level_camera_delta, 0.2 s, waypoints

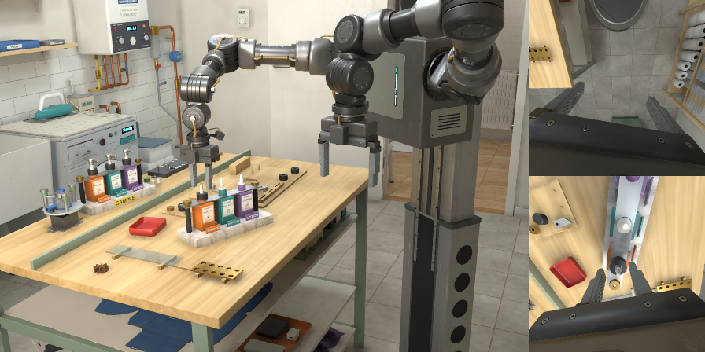R -206 542 1648, 0 100 0, 87 0 -49, 42. L 165 374 1163, 0 100 0, 75 0 -66, 110. Base. Camera 709, -1 30 95, 100 3 0

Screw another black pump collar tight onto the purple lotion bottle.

R500500502500500500500 L499500501500500500500 B500500470
